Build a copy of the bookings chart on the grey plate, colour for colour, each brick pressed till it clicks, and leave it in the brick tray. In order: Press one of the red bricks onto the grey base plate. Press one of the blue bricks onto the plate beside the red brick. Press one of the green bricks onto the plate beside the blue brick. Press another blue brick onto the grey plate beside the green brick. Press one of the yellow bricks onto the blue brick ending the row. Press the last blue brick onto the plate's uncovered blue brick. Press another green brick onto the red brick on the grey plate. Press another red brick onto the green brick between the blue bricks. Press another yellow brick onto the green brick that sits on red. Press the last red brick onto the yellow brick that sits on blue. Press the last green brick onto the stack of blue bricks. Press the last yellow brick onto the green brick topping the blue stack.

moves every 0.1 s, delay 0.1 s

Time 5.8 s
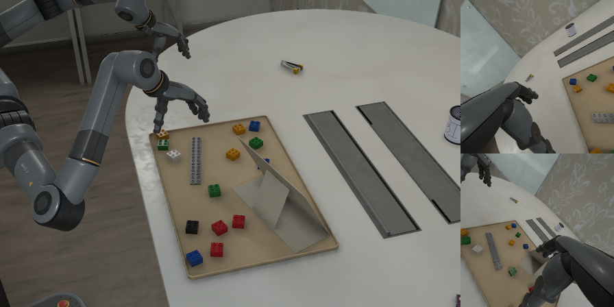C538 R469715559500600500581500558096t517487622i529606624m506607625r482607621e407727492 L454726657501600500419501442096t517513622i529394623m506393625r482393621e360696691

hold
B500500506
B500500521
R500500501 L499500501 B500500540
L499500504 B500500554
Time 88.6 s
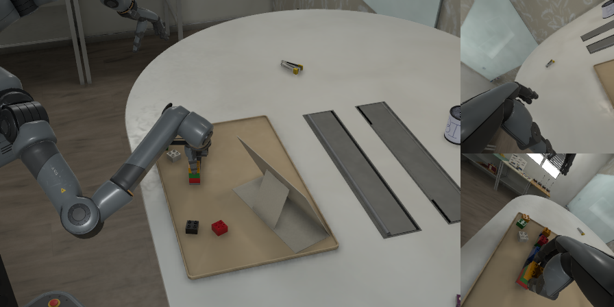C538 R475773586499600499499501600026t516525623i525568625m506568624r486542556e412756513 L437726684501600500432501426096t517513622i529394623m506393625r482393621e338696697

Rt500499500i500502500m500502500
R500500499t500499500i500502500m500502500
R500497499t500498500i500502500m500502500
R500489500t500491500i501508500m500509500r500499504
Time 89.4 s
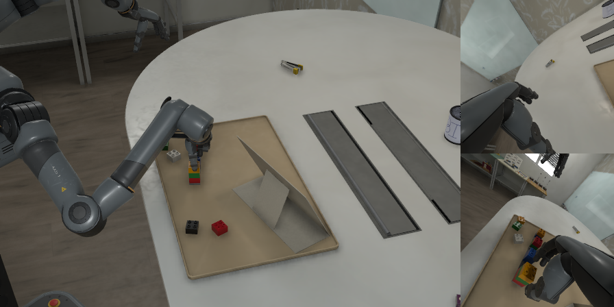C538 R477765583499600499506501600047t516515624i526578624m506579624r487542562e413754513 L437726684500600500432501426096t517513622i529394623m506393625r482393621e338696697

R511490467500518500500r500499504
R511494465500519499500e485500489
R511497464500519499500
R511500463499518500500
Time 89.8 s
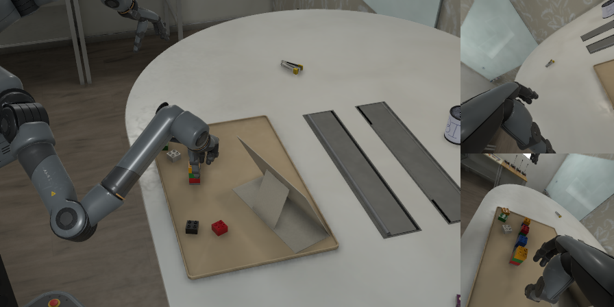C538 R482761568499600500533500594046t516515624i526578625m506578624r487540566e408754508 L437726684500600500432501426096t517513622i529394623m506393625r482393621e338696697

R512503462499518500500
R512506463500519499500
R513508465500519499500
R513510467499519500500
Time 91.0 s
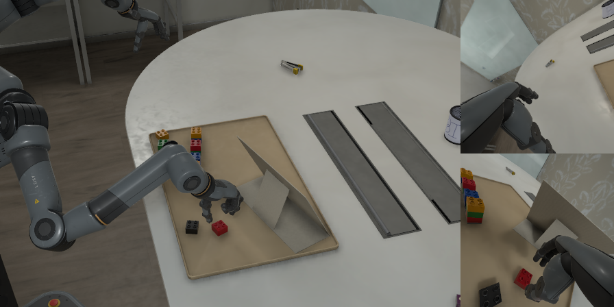C538 R494772536500600500582500558046t516515624i526578625m506578624r487540567e396758505 L437726684500600500432501426096t517513622i529394623m506393625r482393621e338696697

hold
hold
R500504501
R499509501
R499515501
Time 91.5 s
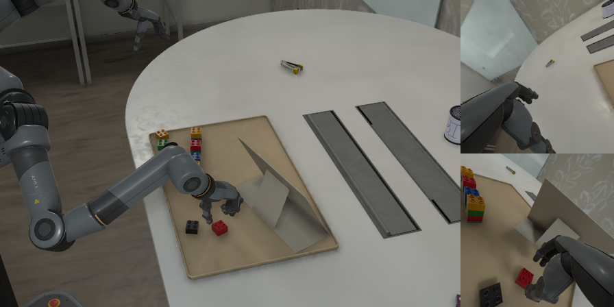C538 R495774536500600500581500558046t516515624i526578625m506578624r487540567e395759505 L437726684500600500432501426096t517513622i529394623m506393625r482393621e338696697

R500519500t501503500i500497500m500497500
R500519500t501505500m500498500
R500516500t501513498i500494499m500494499r500500498
R499511500t500504500i500496500m500496500r500499500
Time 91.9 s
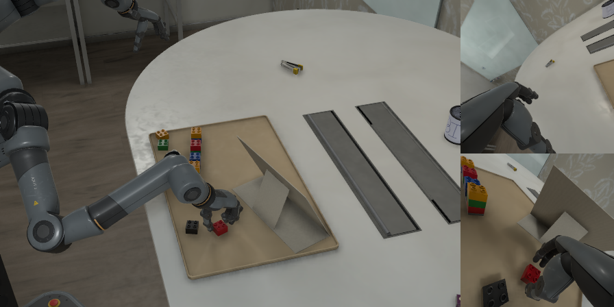C538 R495781536500600500581500558041t517518624i526576625m506576624r487540567e393761506 L437726684500600500432501426096t517513622i529394623m506393625r482393621e338696697

R499506500t500503500i500495500m500495500r500500501
R500502500t500501501i500496501m500496501r500500501
Ri500495500m500496500
R500500500t500503500i499494500m500495500
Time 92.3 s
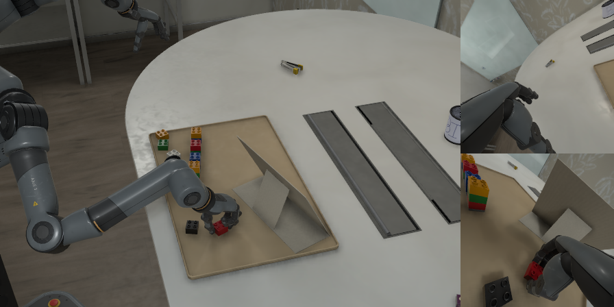C538 R494784536500600500581500558030t517523624i526570625m506570625r487540567e392762506 L437726684500600500432501426096t517513622i529394623m506393625r482393621e338696697

Ri500497499m500498499
R500498500t501518495i499491497m500492497r500500498
R499490500t503532489i499485495m500487495r500500497
R498480504500499499500t504538484i498481494m500483493
R495473516500496499500t505536485r500500497
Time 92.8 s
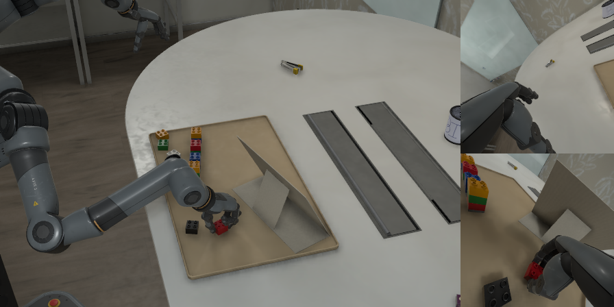C538 R494782536500600500581500558026t516525623i525568624m506568624r487540565e393762506 L437726684500600500432501426096t517513622i529394623m506393625r482393621e338696697

R491471530500492500500t505536485i498480494m500482493r500500497
R489475542500489500500
R488481549500487500500i498479493r500500497
R489486551500486501500
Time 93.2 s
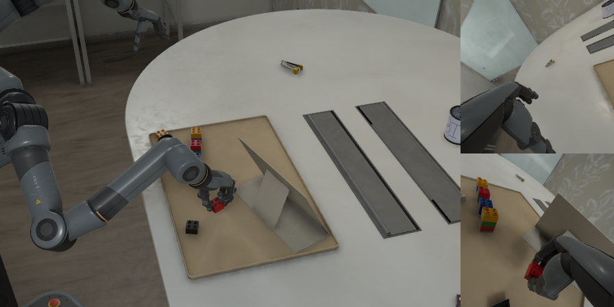C538 R491771548501600500575500567025t516526623i525568625m506568624r487540562e396759506 L437726684500600500432501426096t517513622i529394623m506393625r482393621e338696697

R490488552500485501500e520491504
R492488553500485500500t506536485r500501497
R493488553501485500500
R494489553501484500500
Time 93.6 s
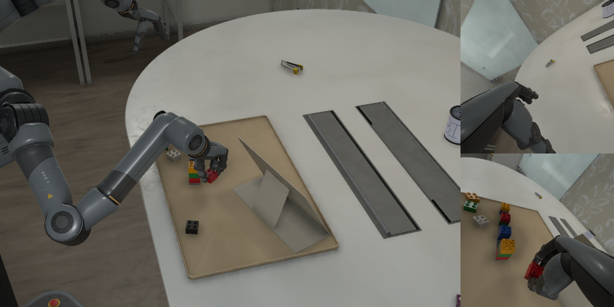C538 R486765571500600499558501581025t516526623i525568625m506568624r487541559e405756508 L437726684500600500432501426096t517513622i529394623m506393625r482393621e338696697

R495491554501483500500
R494494554501483500500r500501499
R492496554501484500500
R491500553501485500500
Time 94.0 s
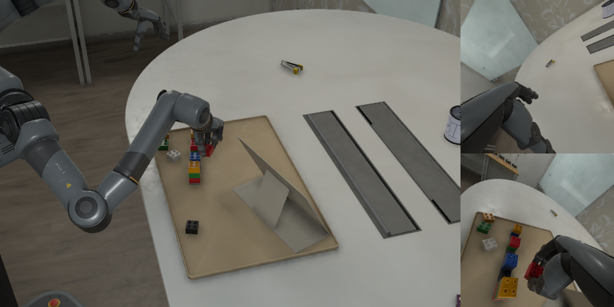C538 R484761594500600499536501593025t516526623i525568625m506568624r487541557e418751515 L437726684500600500432501426096t517513622i529394623m506393625r482393621e338696697

R489503553501485500500
R487505553501485500500
R487508552501486500500
R488510546501488500500
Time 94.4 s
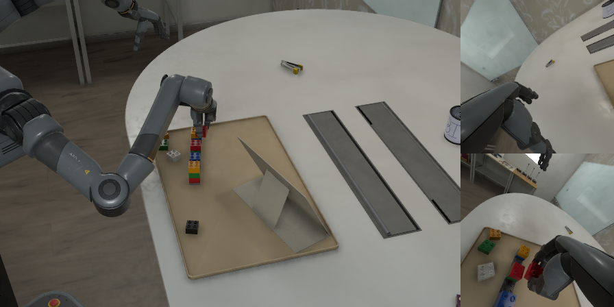C538 R479762617500600499514501599025t516526623i525568625m506568624r486542556e429747526 L437726684500600500432501426096t517513622i529394623m506393625r482393621e338696697

R490511537501491500500
R493512523501494499500
R496511511501497499500
R498508503501499500500
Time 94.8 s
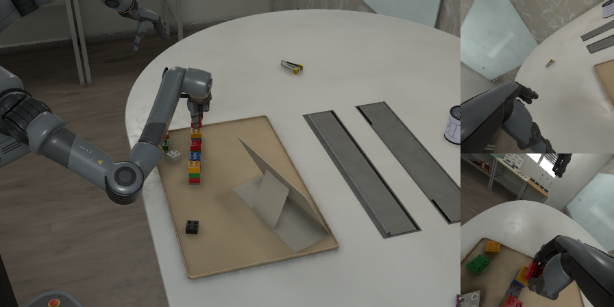C538 R474767633500600499500501600025t516526623i525568625m506568624r486542556e435748536 L437726684500600500432501426096t517513622i529394623m506393625r482393621e338696697

R500505500
hold
hold
hold
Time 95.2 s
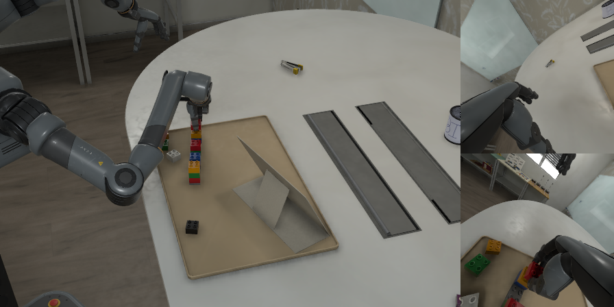C538 R474770634500600500499500600025t516526623i525568625m506568624r486542556e434749537 L437726684500600500432501426096t517513622i529394623m506393625r482393621e338696697

hold
R500502500500501501500
R500505500500502502500
R500506500
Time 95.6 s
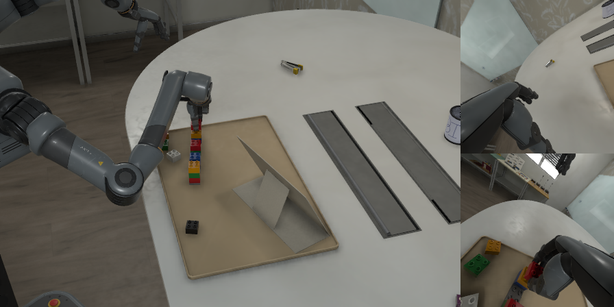C538 R474770634500600500499500600025t516526623i525568625m506568624r486542556e434750537 L437726684500600500432501426096t517513622i529394623m506393625r482393621e338696697

R500505500
R499503500
hold
hold
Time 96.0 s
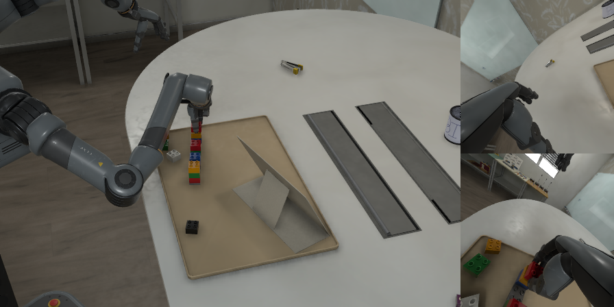C538 R474772634499600500501500600025t516526623i525568625m506568624r486542556e434750537 L437726684500600500432501426096t517513622i529394623m506393625r482393621e338696697

R500501500
hold
hold
R500503500
R500505500
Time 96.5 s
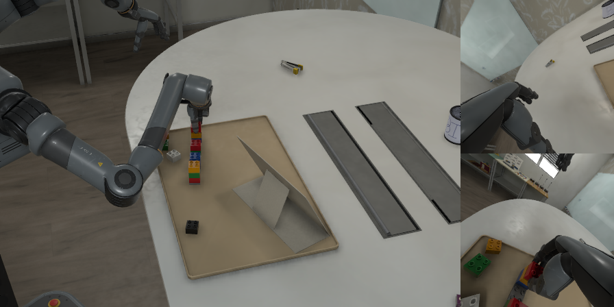C538 R474772634499600500500500600025t516526623i525568625m506568624r486542556e434750537 L437726684500600500432501426096t517513622i529394623m506393625r482393621e338696697

R500506500
R500508500
R500509500
R500510500t507536485r500501500
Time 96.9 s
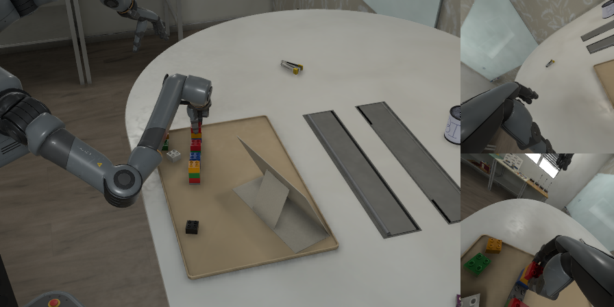C538 R474773634499600500500500600025t516526623i525568625m506568624r486542556e433751537 L437726684501600500432501426096t517513622i529394623m506393625r482393621e338696697

hold
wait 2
R500505500t505528490i499484495m500486495
R500501500t502510498i500495499m500495499
R500500500t500499500i500501500m500501500
